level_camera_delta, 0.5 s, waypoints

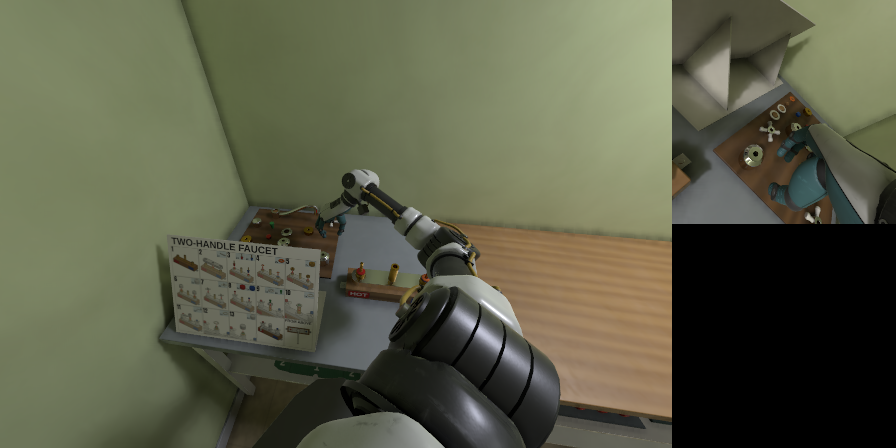R -16 561 574, 0 100 0, -100 0 -7, 38, tips 15 20 125, 24 74 126, 7 73 126, -10 40 66, -21 39 60. Base. Head -48 42. Camera 689, 0 67 74, 100 0 0

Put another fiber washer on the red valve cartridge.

R499501501500499500501t500500500i500500500m500500500r500500500l500500500 B522462646 E501500
